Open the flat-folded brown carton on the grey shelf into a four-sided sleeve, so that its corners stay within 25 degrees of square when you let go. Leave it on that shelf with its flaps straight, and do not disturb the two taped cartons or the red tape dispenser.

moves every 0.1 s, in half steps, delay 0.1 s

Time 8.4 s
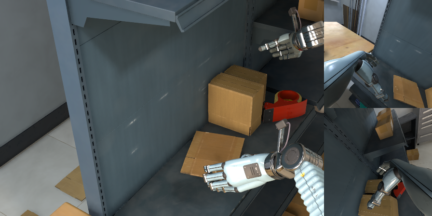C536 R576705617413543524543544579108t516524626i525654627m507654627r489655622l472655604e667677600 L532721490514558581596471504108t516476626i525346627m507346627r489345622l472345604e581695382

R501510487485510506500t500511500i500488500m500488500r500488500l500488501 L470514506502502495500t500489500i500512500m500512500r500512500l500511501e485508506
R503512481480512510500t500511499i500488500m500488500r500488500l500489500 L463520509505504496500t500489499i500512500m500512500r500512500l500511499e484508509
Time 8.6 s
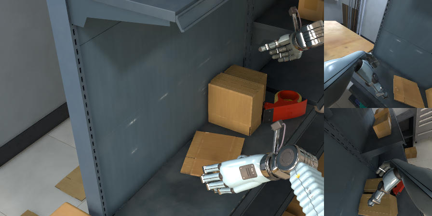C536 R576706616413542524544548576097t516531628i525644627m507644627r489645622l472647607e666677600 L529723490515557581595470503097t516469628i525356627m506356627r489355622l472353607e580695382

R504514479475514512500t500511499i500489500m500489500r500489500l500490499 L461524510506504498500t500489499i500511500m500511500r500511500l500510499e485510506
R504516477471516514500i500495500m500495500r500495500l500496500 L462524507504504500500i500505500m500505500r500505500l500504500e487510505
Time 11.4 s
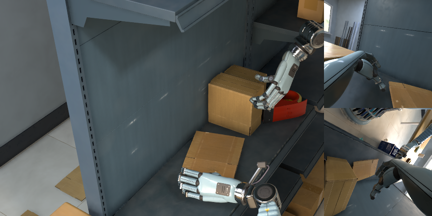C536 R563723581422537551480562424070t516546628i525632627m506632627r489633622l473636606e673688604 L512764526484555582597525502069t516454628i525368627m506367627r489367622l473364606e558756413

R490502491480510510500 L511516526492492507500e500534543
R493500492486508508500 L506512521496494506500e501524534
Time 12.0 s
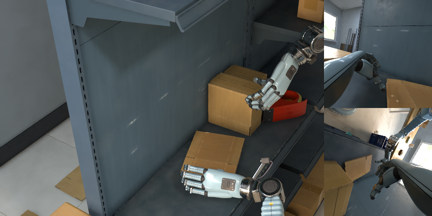C536 R561724579424540551470549418070t516546628i525632627m506632627r489633622l473636606e675690604 L513768532475558578595531507069t516454628i525368627m506368627r489367622l473364606e558765424

R499500498
R495504498495502504500 L502500499
R490508496488504507500
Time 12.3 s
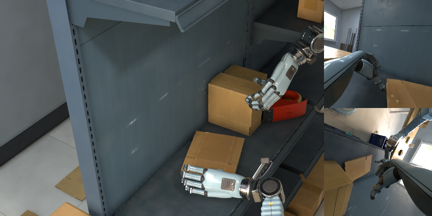C536 R561724579424540551470549418070t516546628i525632627m506632627r489633622l473636606e675690604 L513768532476558578595531507069t516454628i525368627m506368627r489367622l473364606e558765424

R487512495480504510500
R482514492475504512500
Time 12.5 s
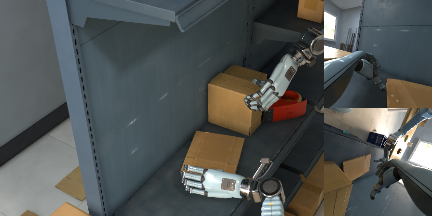C536 R559725579423540551468544416070t516546628i525632627m506632627r489633622l473636606e675691605 L513768532476558578595531507069t516454628i525368627m506368627r489367622l473364606e558765424

R477518490471506514500
R474520489469508515500
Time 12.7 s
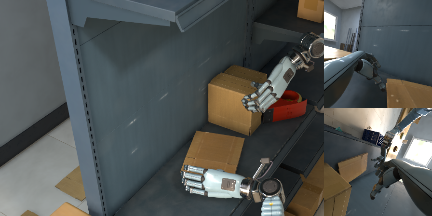C536 R557727578422541548465535413070t516546628i525632627m506632627r489633622l473636606e676693605 L514768532476558578595531507069t516454628i525368627m506368627r489367622l473364606e558765424

R473520492469510515500
R474520494470512517500
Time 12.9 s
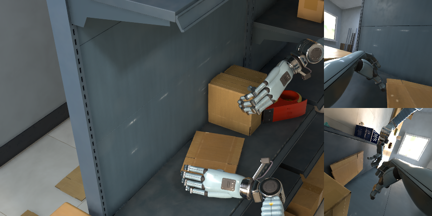C536 R554729577422542546460522411070t516546628i525632627m506632627r489633622l473636606e675696606 L513768532476558578595530507069t516454628i525368627m506368627r489367622l473364606e558765424

R477522496470514517500
R478524498471516514500
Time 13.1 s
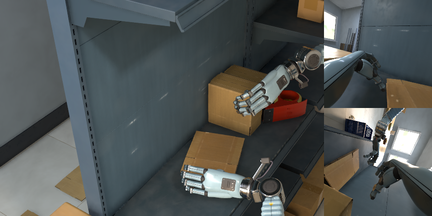C536 R551731576421543544455509411070t516546628i525632627m506632627r489633622l473636606e674699607 L513768532476558578595530507069t516454628i525368627m506368627r489367622l473364606e558765424

R478524500473518513500
R478524500475518512500
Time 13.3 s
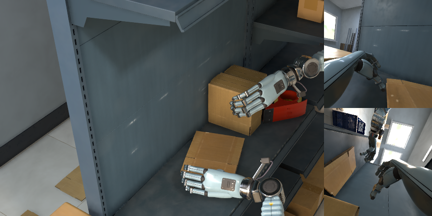C536 R549734576422544544449496414070t516546628i525632627m506632627r489633622l473636606e673701607 L514768532476558578595531507069t516454628i525368627m506368627r489367622l473364606e558765424

R480526504475520512500
R482530509476524510500
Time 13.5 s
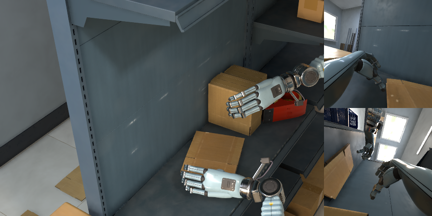C536 R546737576423545545444485419070t516546628i525632627m506632627r489633622l473636606e670698607 L513768532476558578595531507069t516454628i525368627m506368627r489367622l473364606e558765424

R484530513477526507500
R482530514479528506500
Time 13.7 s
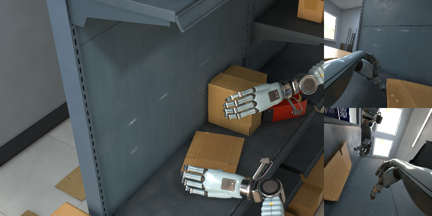C536 R544740577425546547438475426070t516546628i525632627m506632627r489633622l473636606e666698607 L513768532476558578595531507069t516454628i525368627m506368627r489367622l473364606e558765424

R483532516481528506500
R483532518480530504500
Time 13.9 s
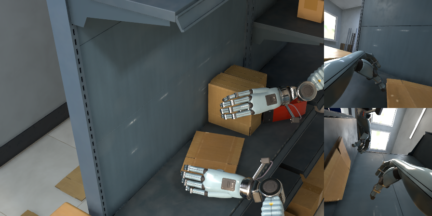C536 R542744579429549551431467436070t516546628i525632627m506632627r489633622l473636606e662699607 L514768532476558578595531507069t516454628i525368627m506368627r489367622l473364606e558765424

R483532518479530502500
R484534519481530501500e455518497
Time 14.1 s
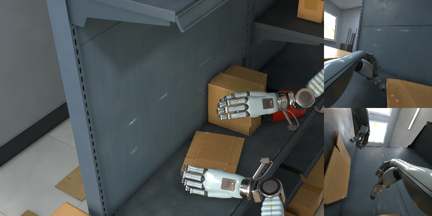C536 R540747581434552555425461447070t516546628i525632627m506632627r489633622l473636606e658702607 L513768532476558578595530507069t516454628i525368627m506368627r489367622l473364606e558765424

R483534522483532501500
R480534521483532501500
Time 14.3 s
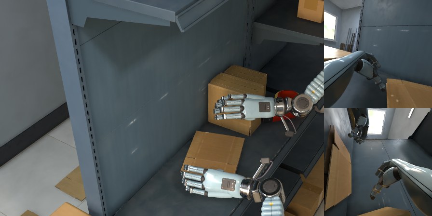C536 R539751584441556558420457459070t516546628i525632627m506632627r489633622l473636606e654704607 L514768532476558578595531507069t516454628i525368627m506368627r489367622l473364606e558765424

R481534523482532499500
R482534525482532499500
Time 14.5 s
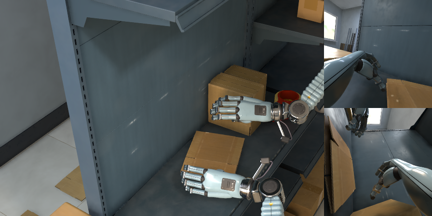C536 R537756587448560561415454472070t516546628i525632627m506632627r489633622l473636606e648707606 L513768532476558578595531507069t516454628i525368627m506368627r489367622l473364606e558765424

R484530524484528498500
R486528523486524497500
